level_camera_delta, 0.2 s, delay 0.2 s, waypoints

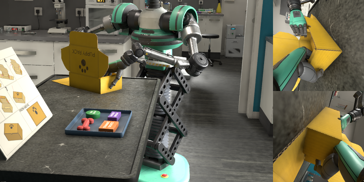R -301 438 2000, -54 41 -74, 81 -1 -59, 0, tips 17 36 108, 19 50 108, 6 45 63, -10 43 56, -22 42 51. L -124 454 1879, -32 85 -41, 78 -1 -63, 9, tips 15 -35 123, 21 -60 124, 4 -60 124, -12 -60 122, -28 -61 109. Base. Camera 484, 0 25 97, 100 -2 0

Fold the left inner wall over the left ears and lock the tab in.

R500507498497499502501t503522485i504482484r500500500l501499501 L490488487470501523491t501491498i500502500m500503500r500502499l501501500 B500500500
